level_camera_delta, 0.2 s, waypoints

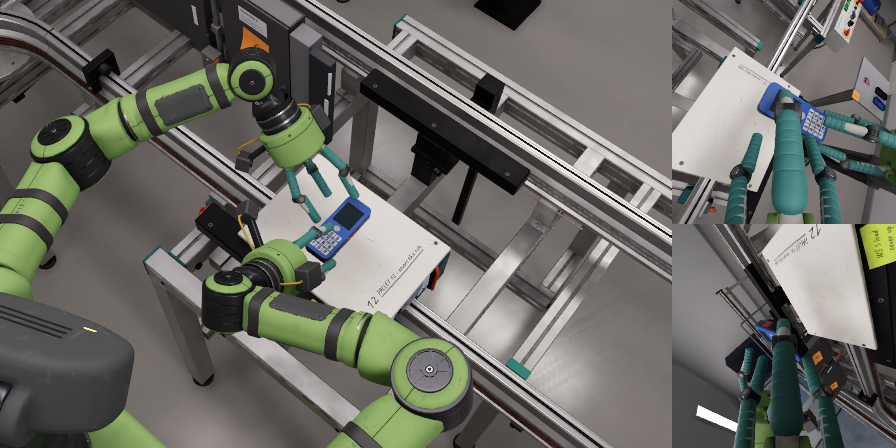R 9 1072 545, 50 57 65, -35 82 -45, 52. L 27 1061 619, 50 74 -45, 20 -60 -77, 64. Camera 1248, 3 88 48, 100 -3 0

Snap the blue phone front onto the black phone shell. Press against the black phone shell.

R500500500500501499460 L499503502479490491500
